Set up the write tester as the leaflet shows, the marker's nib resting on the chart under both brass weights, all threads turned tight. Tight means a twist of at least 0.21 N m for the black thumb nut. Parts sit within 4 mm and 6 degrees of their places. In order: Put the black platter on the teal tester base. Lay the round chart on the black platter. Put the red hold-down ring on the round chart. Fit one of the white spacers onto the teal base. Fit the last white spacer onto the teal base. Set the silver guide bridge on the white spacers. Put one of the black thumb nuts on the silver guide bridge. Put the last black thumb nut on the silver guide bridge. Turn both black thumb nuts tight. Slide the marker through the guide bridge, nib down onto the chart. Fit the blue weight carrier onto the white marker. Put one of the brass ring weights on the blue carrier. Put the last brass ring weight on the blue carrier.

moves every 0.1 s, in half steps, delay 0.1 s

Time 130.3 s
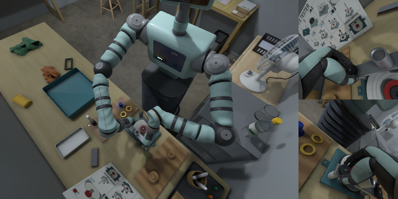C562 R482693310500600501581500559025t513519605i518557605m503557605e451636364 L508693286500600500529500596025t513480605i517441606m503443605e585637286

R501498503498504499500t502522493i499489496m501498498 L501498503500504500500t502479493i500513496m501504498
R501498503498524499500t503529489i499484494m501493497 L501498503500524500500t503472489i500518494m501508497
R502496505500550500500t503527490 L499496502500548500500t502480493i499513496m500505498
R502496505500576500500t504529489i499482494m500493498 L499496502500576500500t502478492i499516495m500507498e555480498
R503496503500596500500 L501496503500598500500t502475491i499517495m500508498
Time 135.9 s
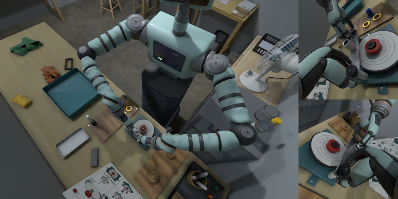C562 R481693310500600500565500424037t513515604i518564605m503564605e426633387 L508693286500600500598500478037t513486604i518436605m503436605e599627285

Rt500501500i500499500m500499500 Lt500495500i500505500m500502500
Rt501510497i499495498m500498499 Lt500495499i500502499m500500499
R501498503500504500500t502521493i499488496m500495498 L499498502498504499500t501484495i499509497m500502498
R501498503500516500500t503528489i499482494m500491497 L499498502498514499500t503473490i499516494m500507497
R501496503500530500500t502524492i499485496m500493498 L498496504500528500500t503473490i499517495m500507498
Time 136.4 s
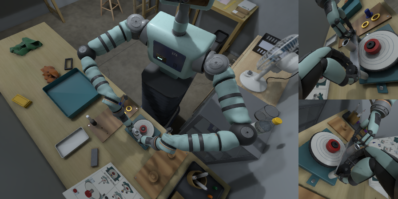C562 R481693310500600501562500422023t513522604i518557604m503557605e426633387 L508693286500600500597500475024t513479604i518442605m503443604e599627285

R499496502500546500500t502521493i499487496 L498496504500546500500t502473490i499519494m500509498
R499496502500556500500t503518494i499489497m501495498 L498496504500558500500
R497496501499552502500t506522493i499487496m501494498 L498496504502554501500i499519493
R497496501497540501500t509524491i499485495m501492497 L498496506500542500500t498474489
R497496503498524499500t510526490i499484495 L499496506500524500500
